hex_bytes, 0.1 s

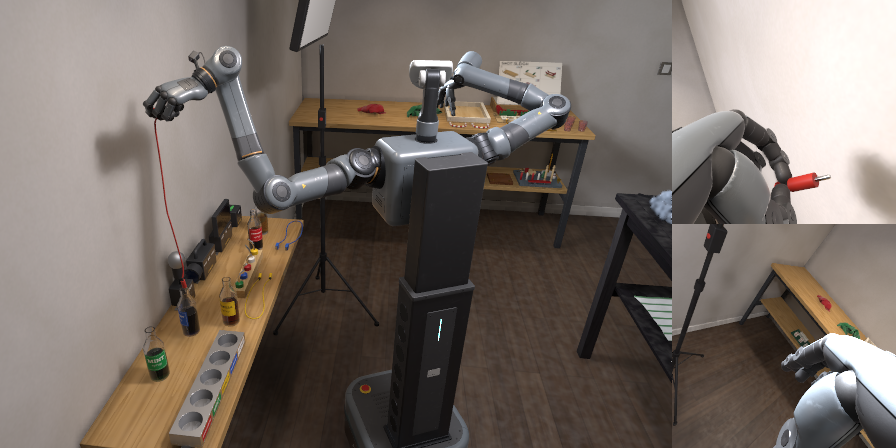R 445 566 1971, 0 100 0, -29 0 96, 96, tips 17 -13 122, 29 106 123, 6 107 125, -18 107 121. L -435 372 1183, -58 81 -6, 38 33 86, 0, tips 16 -37 107, 24 -52 109, 6 -45 63, -14 -42 56. Base. Camera 1084, 0 49 87, 100 -1 0

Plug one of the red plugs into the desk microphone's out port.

800800800800800800000800800800800800800800800800800800800800800800800800800FEE800800800800800800800800800800800800800800800
